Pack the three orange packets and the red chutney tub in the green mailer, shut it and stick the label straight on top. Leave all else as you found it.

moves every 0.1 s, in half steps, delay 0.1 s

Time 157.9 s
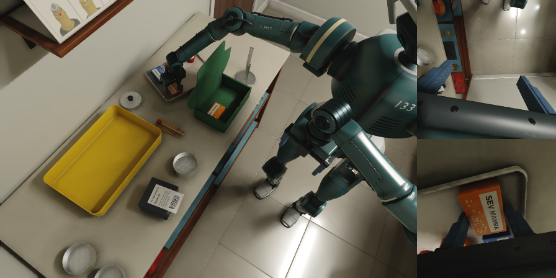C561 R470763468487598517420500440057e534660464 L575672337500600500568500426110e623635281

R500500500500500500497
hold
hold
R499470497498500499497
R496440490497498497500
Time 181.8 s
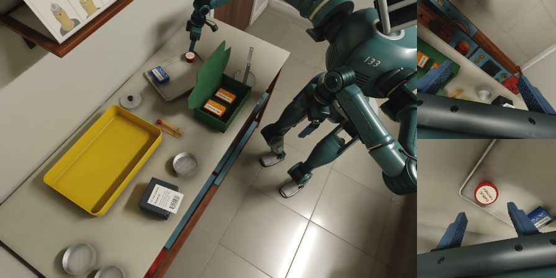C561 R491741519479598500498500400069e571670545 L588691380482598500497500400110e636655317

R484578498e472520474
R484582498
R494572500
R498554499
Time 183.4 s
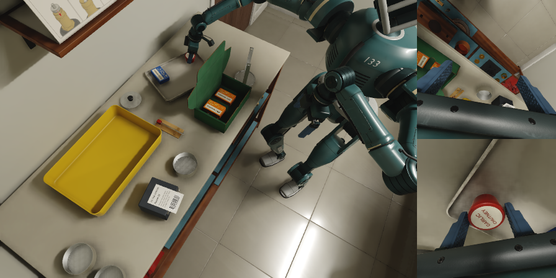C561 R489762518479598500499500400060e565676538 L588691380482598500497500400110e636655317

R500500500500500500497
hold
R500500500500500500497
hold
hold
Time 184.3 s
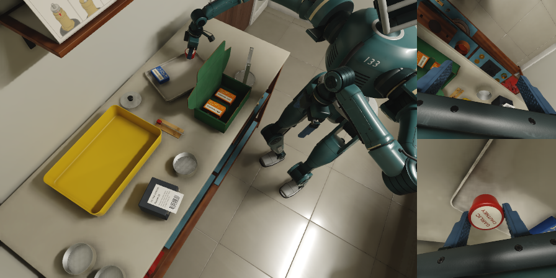C561 R490750518480598500497499400053e568672542 L588691380482598500497500400110e636655317

R540394492493506495500
R549396490493506495500
R557400486496504494500
R563404482496502494500
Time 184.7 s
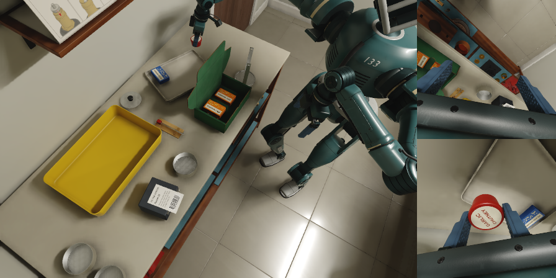C561 R499728516483598497493496400053e577665549 L588691380482598500497500400110e636655317

R568410480495498496500
R574414476497496497500
R577418469497494497500
R580426463497494497500
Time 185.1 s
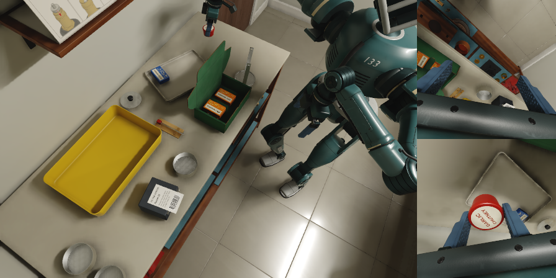C561 R514709511485599494495493400053e586661554 L588691380482598500497500400110e636655317

R583434456498494499500
R586446448498492499500
R584462435498492499500
R579480422501492498500
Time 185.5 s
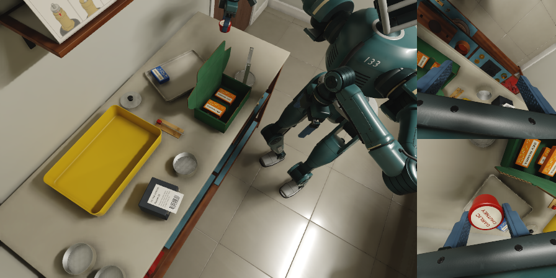C561 R530698502485599493499493400053e591659557 L588691380482598500497500400110e636655317

R566508412501490498500
R551534406500490500500
R532554405501490503500
R514568411503488503500
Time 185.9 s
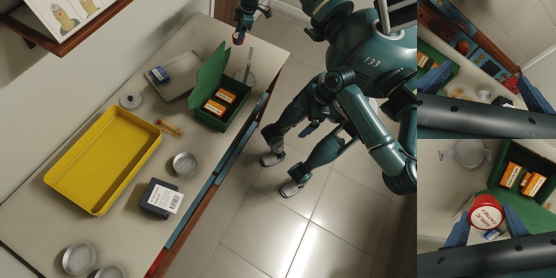C561 R542702484484598492505493400053e587660555 L588691380482598500497500400110e636655317

R499578418503488503500e425526455
R490584423503488503500e428528447
R482588428503488503500e434532443
R474590436505486504500
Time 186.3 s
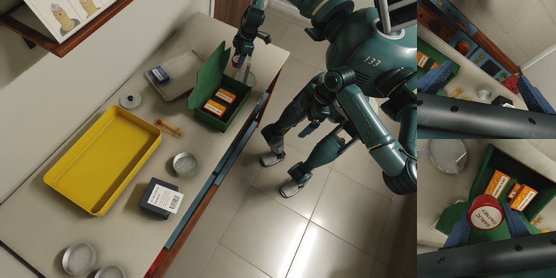C561 R542718466483598493515496401053e571666545 L588691380482598500497500400110e636655317

R472594446505486504500
R475592455504488506500
R484558476502492505500
R492522493
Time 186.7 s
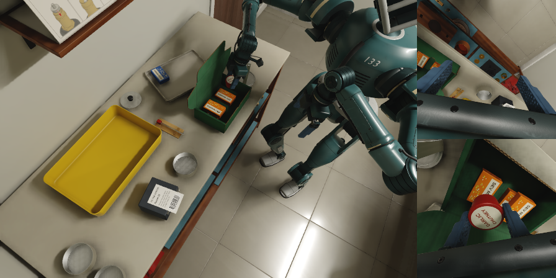C561 R537737455480598495523500403053e561675533 L588691380482598500497500400110e636655317

hold
hold
R497530501
R497560503
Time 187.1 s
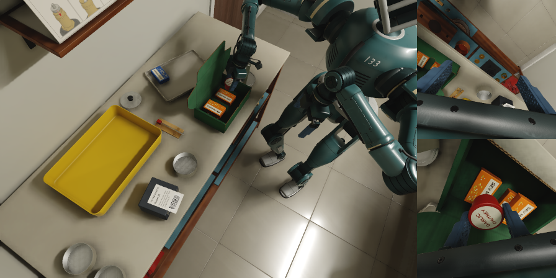C561 R537739455479598495524500403053e560676532 L588691380482598500497500400110e636655317

R496574505
R497566503
R497548501
R500530500
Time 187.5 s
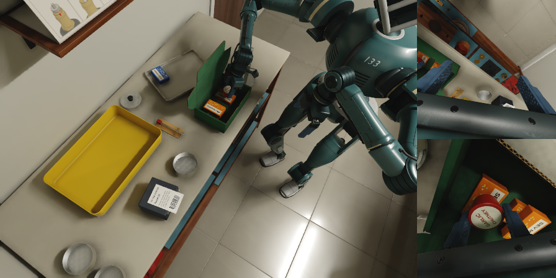C561 R536754456480598495524500403053e560681530 L588691380482598500497500400110e636655317

R500514500
R500504500500500500515
hold
R500500500
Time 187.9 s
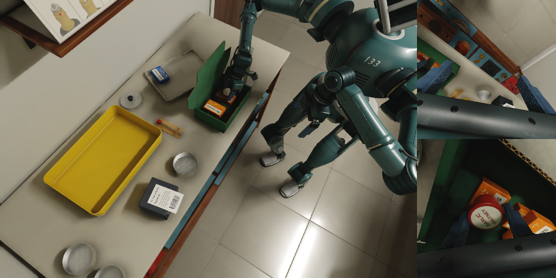C561 R536756456480598495524500403062e560682530 L588691380482598500497500400110e636655317

hold
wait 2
R500464500
R501428496500498500500e497470507
R505412476499486502500
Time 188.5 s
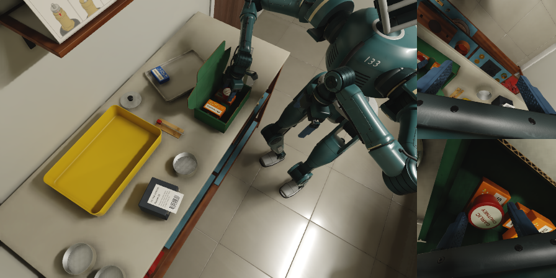C561 R536754456480598495524500403068e560681531 L588691380482598500497500400110e636655317

R512416453499474502500
R517420438497466501500
R520424430497466503500
R520426428499466504500
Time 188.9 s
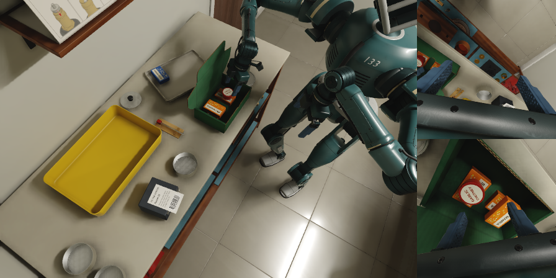C561 R538735447480597490540499408068e557677528 L588691380482598500497500400110e636655317

R523426427499466502500
R522426429500468500500e466474435
R522426429503470499500
R522426429503470499500
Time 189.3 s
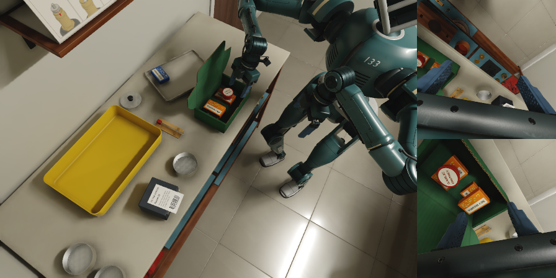C561 R543720432481597485561500420068e550673516 L588691380482598500497500400110e636655317

R525426428503470499500
R524428430503472497500
R522428429504474495500
R522428429504476495500
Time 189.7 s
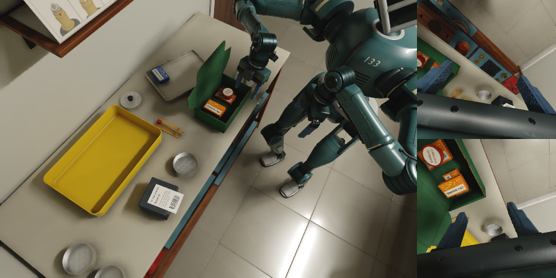C561 R548704417485598484576501435068e544667499 L588691380482598500497500400110e636655317

R520432435504478495500
R515456458503486497500
hold
hold
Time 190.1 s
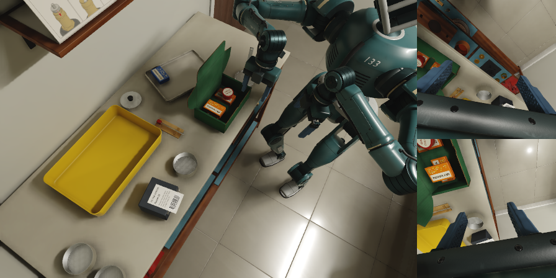C561 R552691405491599486585501447068e543660483 L588691380482598500497500400110e636655317

hold
hold
hold
R498502499
hold
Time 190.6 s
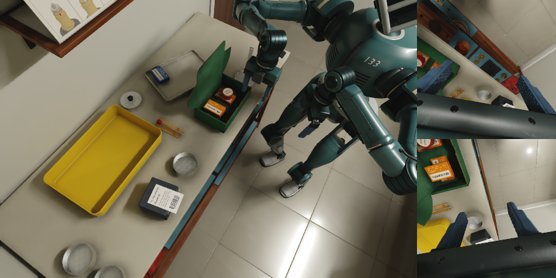C561 R552691405490598486585501447068e543660483 L588691380482598500497500400110e636655317

hold
hold
B501501498
B501504493
B502508485
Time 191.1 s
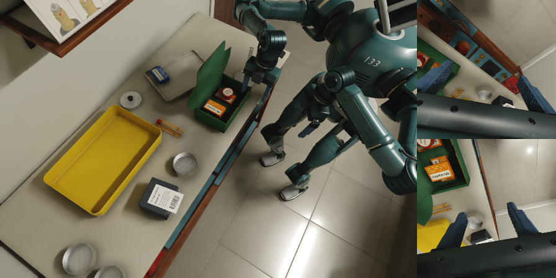C561 R551691405490598485585500447068e543660483 L588691380482598500497500400110e636655317

B504512477
B506516469
B507520462
B508523455
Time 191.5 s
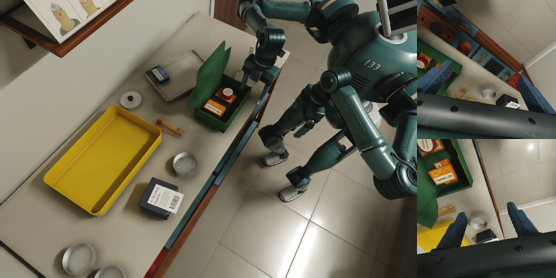C561 R550691407489598486581500441068e547660485 L584691380482598502489500401110e629655314

B509526449
B510529443
B512531438
B513533433
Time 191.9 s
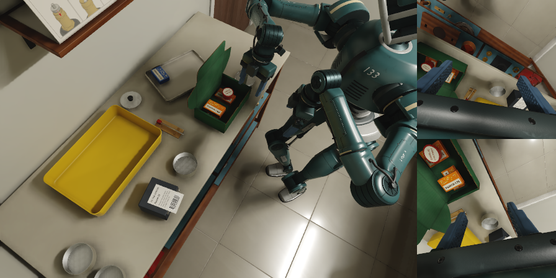C561 R547691413487598488569500427068e559660491 L576691380483598505472500404110e606655307

B513535430
B514537427
B514538426
B515539424
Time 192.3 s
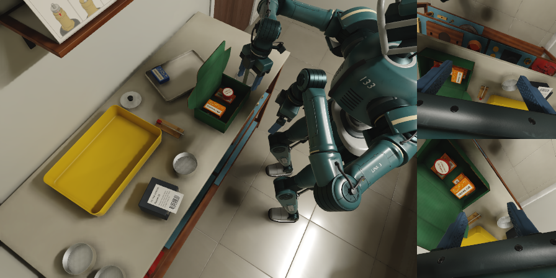C561 R546691420485598491554500416068e570660494 L568690382484598508455500411110e588655305

B515539423
B515538424
B514537425
B514536428
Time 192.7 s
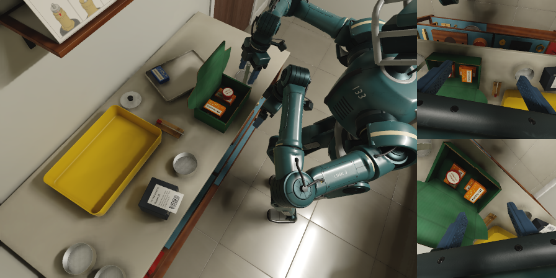C561 R545691428483598494534500406068e585660495 L559691386486598511436500423110e561655307

B513535431
B512533435
B511531440
B511528445
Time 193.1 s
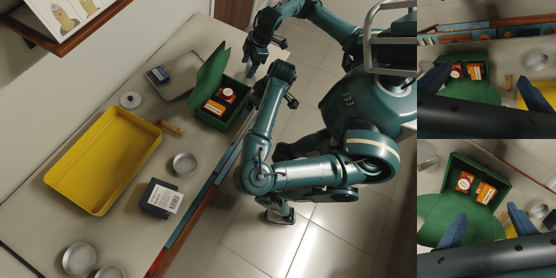C561 R547691436483598498512500401068e603660492 L551691393489598514420500439110e532655316

B509524452
B507521459
B506518465
B505514473
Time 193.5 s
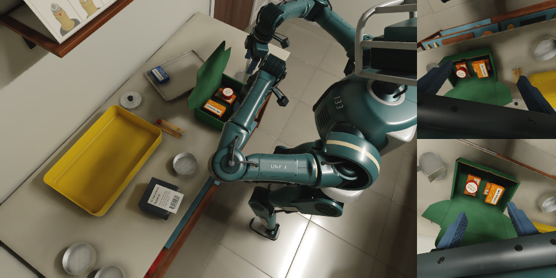C561 R549691441483598501500500400068e611660489 L547691397491598515413500450110e518655323

B503510480
B502506488
hold
hold
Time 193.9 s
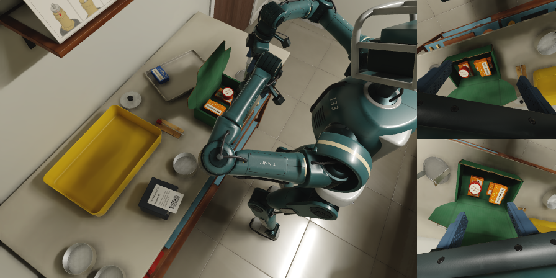C561 R549691442483598501496500400068e613660488 L546691399492598516411500454110e515655326

hold
hold
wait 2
R500504500 L500504500
R500514500e500514500 L500514500e500514500
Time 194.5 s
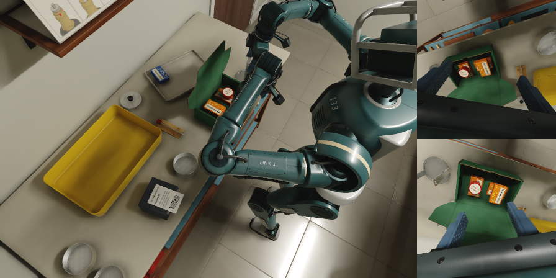C561 R549691442483598501496501400068e613660488 L546691399492598516411500453110e514655326

R500526500e500528500 L500526500e500528500
R500538500e500540500 L500538500e500540500
R500544500e500544500 L500546500e500544500
R500556500e502548501 L500556500e499548497
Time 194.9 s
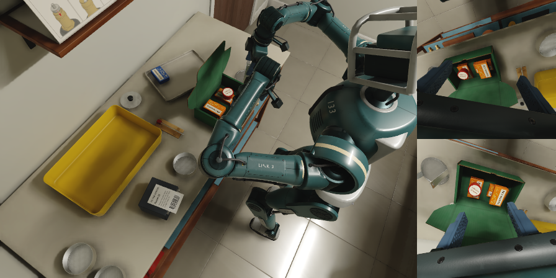C561 R549696442483598501496500400068e613665488 L546696399492598516411500453110e514660326

R500552500e502546501 L500552500e500546500
R500544500e500544500 L500542500e500544500
R500542500e500544500 L500542500e500544500
R500546500e500546500 L500544500e500546500
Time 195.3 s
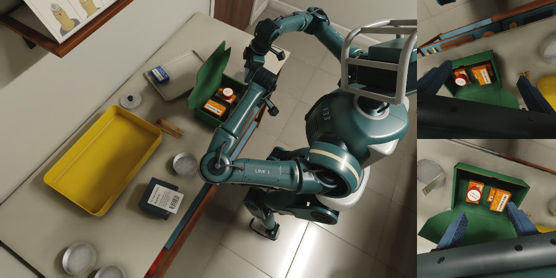C561 R549707442483598501496501400068e614675488 L546707399492598516411500454110e514670326

R500544500e500546500 L500544500e500546500
R500546500e500546500 L500546500e500546500
R500544500e500544500 L500544500e500544500
R500542500e500544500 L500542500e500542500
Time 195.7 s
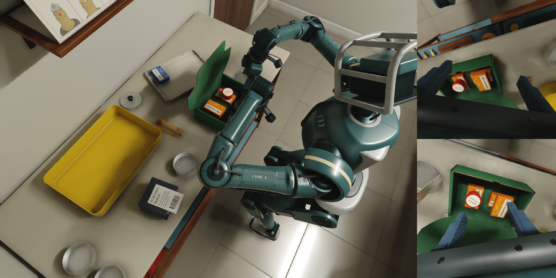C561 R549717442483598501496500400068e614685488 L546716399492598516411500453110e514680326

R500542500e500542500 L500542500e500542500
R500542500e500542500 L500542500e500542500
R500540500e500542500 L500542500e500542500
R500542500e500544500 L500542500e500544500
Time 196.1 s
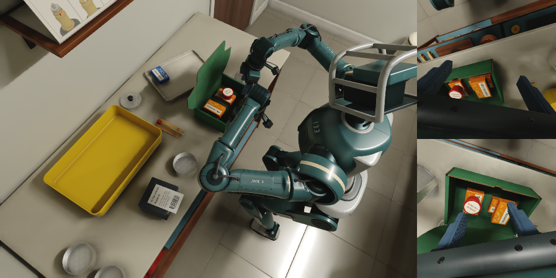C561 R549726442483598501496500400068e614694488 L546725399492598516411500453110e514689326

R500538500e498542499 L500538500e500542500
R500528500e498534499 L500528500e501534503
R500514500 L500514500
hold
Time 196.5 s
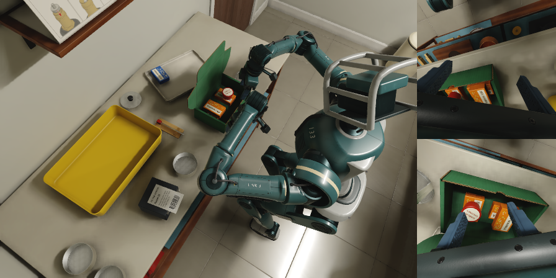C561 R549734442483598501496500400068e613703488 L546734399492598516411500453110e514698326

hold
hold
hold
hold
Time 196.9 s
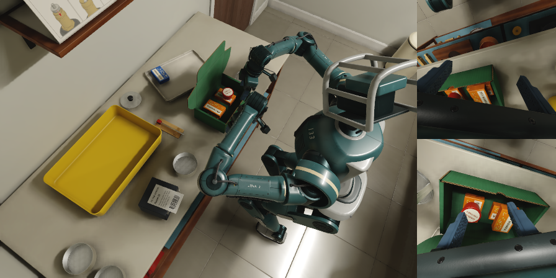C561 R549734442483598501496500400068e613703488 L546734399492598516411500454110e514698326

R501476535503482499497e522478511 L473472508500470494460
R502448570503462499500e538460518 L444444516499440487460
R504432581501454498497e539458516 L434432519499430482460e508454501
R501432578501452498500e531454508 L437434518500430483460e511446500
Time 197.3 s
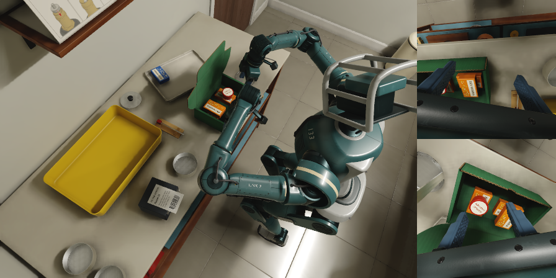C561 R549727452483599500513502401062e617699490 L538726401494599513428505431095e515696326

R496430574500452500497e523454503 L439434518502428486460e510452506
R491428572499450502500e515450495 L441434519500426485460e513450512
R481434574497448501497e500456489 L442436520500428485466e517446516
R471442577497448503500e486458481 L442438520502428486500e516456519
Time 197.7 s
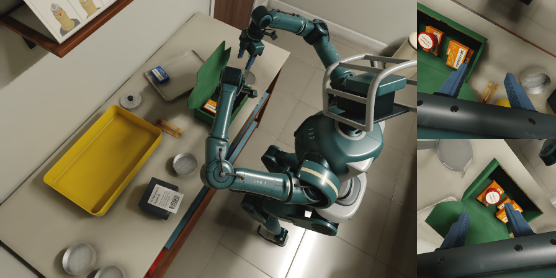C561 R548712468485599494547501412057e623689491 L526712405500599511474511404059e517685327

R459456580496448505497e467468474 L439444523502428486500e514468529
R453476580493448506500e449482466 L436456526500428483500e513476538
R448510570493450508497e441500465 L431470532500428483500
R452536554493456508500 L428488534500428483500
